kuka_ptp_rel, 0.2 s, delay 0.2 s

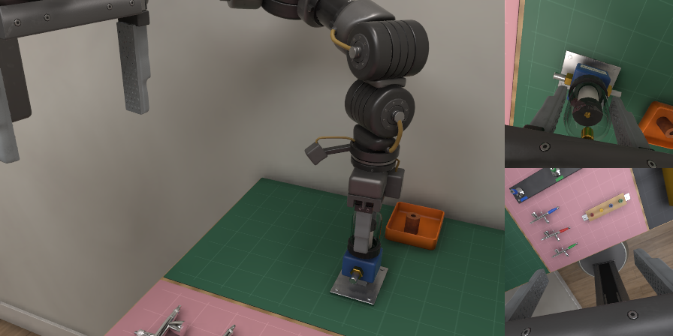R joints 148 -11 -132 96 -28 51 -155, 456 31 404, 0 0 -100, 0 -100 0, 110. L joints 85 56 -101 87 -74 -2 137, 514 466 94, 1 0 -100, -28 96 0, 55. Torso joints 801. Camera 797 -192 553, -54 71 -45, 79 61 0

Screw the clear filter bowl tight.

L: PTP_REL {A1 -0.07, A2 0.05, A3 0.08, A4 0.20, A5 0.06, A6 -0.07, A7 0.30}
L: GRIP(33.2)
